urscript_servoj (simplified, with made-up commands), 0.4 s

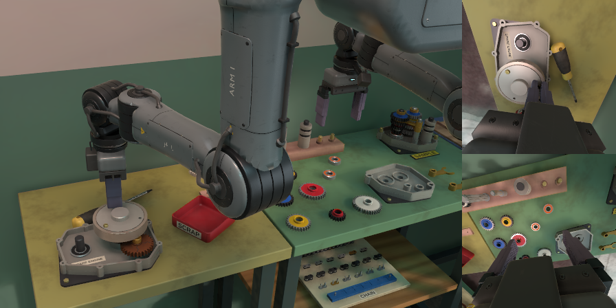R joints 0 -2 -1 101 -9 -101 10, 428 -221 156, 0 0 -100, 0 -100 0, 94. L joints -9 -2 14 100 18 -91 48, 358 351 92, 0 0 -100, 98 -18 0, 7. Torso joints 646. Base. Camera -480 511 682, 78 -38 -50, -41 -91 5
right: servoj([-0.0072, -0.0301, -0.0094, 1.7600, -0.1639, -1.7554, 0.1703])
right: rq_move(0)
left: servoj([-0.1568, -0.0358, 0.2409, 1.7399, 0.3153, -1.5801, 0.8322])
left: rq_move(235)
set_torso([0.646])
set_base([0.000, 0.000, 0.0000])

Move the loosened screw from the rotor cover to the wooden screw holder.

right: servoj([-0.0076, -0.0297, -0.0091, 1.7595, -0.1640, -1.7546, 0.1701])
left: servoj([-0.1349, -0.0105, 0.1611, 1.7228, 0.6639, -1.5904, 1.2968])
left: rq_move(254)
